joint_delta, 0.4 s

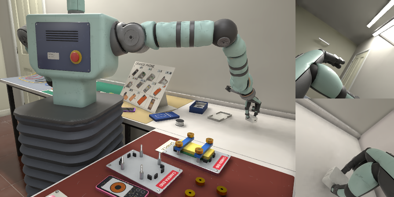R joints -1 99 -42 81 55 -26 95, 315 -721 54, 5 -3 -100, 58 -82 5, 15, tips 13 19 104, 13 57 105, 5 37 54. L joints 35 18 -4 130 97 88 -105, 487 327 483, 97 21 11, 24 -87 -44, 81, tips 13 10 103, 18 -89 104, 3 -89 105. Torso joints 314. Base. Camera -729 -521 386, 92 28 -27, 30 -96 2

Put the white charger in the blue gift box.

R528513465483480664317485t501513497i502486496m500501498 B500500500
